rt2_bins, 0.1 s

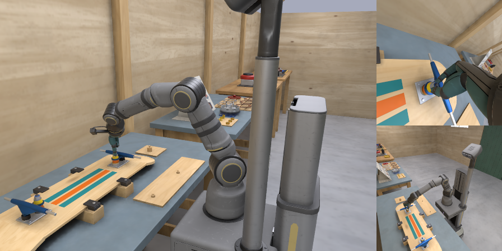R 543 -58 110, 0 0 -100, 55 -83 0, 2, tips 12 28 104, 13 50 105, 6 37 58. Base. Camera -159 841 559, 37 -88 -29, -92 -39 1

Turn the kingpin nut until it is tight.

0 128 128 128 128 128 126 255 128 128 128 128 128 128 128 128 128 128 128 128
